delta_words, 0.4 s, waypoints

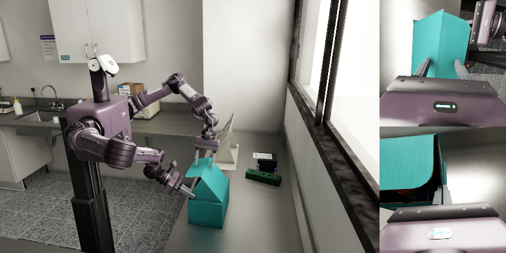R -8 684 1005, 83 52 -21, -24 0 -97, 2. L 49 588 1110, -18 94 -29, -97 -11 23, 62. Base. Camera 837, -1 34 94, 100 3 0

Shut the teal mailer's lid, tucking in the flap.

R right 1 up 3 away 1 ccw 1 open 18 L right 19 down 32 near 4 tipright 2 close 1 B500500500
